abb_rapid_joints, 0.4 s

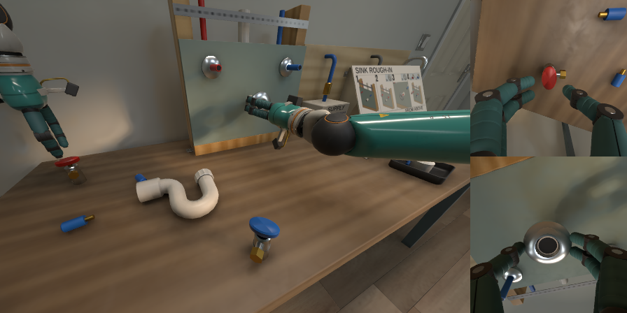R joints 42 53 -53 100 -44 -41 28, 635 -212 164, 99 17 2, -17 96 21, 63, tips 0 -42 145, 12 38 146, -12 38 146. L joints 93 47 -97 51 -72 75 -130, 609 297 105, 0 2 -100, -86 -51 -1, 39, tips 0 29 145, 12 -28 146, -12 -28 147. Torso joints 484. Base. Head -14 30. Camera 196 -22 265, 84 -21 -50, -24 -97 0
T_ROB_R: MoveAbsJ [42.2,52.6,-53.4,99.6,-43.9,-41.3,27.7], vmax, fine, tool0;
T_ROB_R: g_MoveTo 63.5;
T_ROB_R: Set_thumb [0.0,-42.4,145.1];
T_ROB_R: Set_index [11.5,38.0,146.4];
T_ROB_R: Set_middle [-11.5,38.3,146.5];
T_ROB_L: MoveAbsJ [93.3,47.3,-97.0,50.8,-71.9,74.6,-129.6], vmax, fine, tool0;
T_ROB_L: g_MoveTo 39.4;
T_ROB_L: Set_thumb [0.0,28.8,145.1];
T_ROB_L: Set_index [11.5,-27.7,146.5];
T_ROB_L: Set_middle [-11.5,-27.8,146.8];
Set_torso [483.7];
Set_base [0.0,0.0,0.0];
Set_head [-14.0,30.0];

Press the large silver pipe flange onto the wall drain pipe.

T_ROB_R: MoveAbsJ [43.3,51.8,-54.0,97.8,-43.8,-40.8,28.1], vmax, fine, tool0;
T_ROB_R: g_MoveTo 48.2;
T_ROB_R: Set_thumb [0.0,-19.9,141.7];
T_ROB_R: Set_index [11.5,21.0,143.9];
T_ROB_R: Set_middle [-11.5,20.8,144.0];
T_ROB_L: MoveAbsJ [93.1,47.1,-97.0,50.5,-71.8,74.6,-129.8], vmax, fine, tool0;
T_ROB_L: g_MoveTo 39.1;
T_ROB_L: Set_index [11.5,-27.4,146.4];
Set_base [0.3,0.0,0.0];
